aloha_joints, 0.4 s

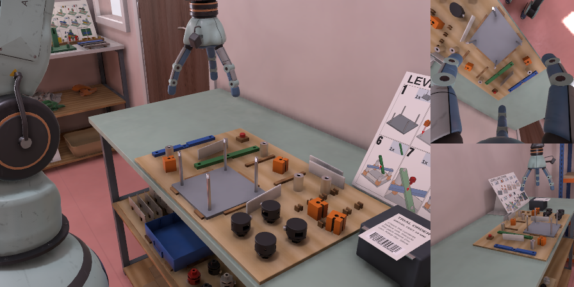R joints -2 6 106 0 59 -88, 417 15 264, 0 0 -100, 0 100 0, 142, tips 0 -82 147, 71 41 147, -71 41 147. Torso joints 244. Base. Camera -214 -569 517, 67 60 -42, 66 -75 -3
[-0.035, 0.100, 1.846, -0.007, 1.034, -1.532, 1.00, 0.000, -0.082, 0.147, 0.071, 0.041, 0.147, -0.071, 0.041, 0.147, 0.244, 0.000, 0.000, 0.000]

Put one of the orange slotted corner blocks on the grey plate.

[-0.032, 0.096, 1.849, -0.005, 1.033, -1.537, 1.00, 0.000, -0.082, 0.147, 0.071, 0.041, 0.147, -0.071, 0.041, 0.147, 0.244, 0.010, 0.013, 0.000]
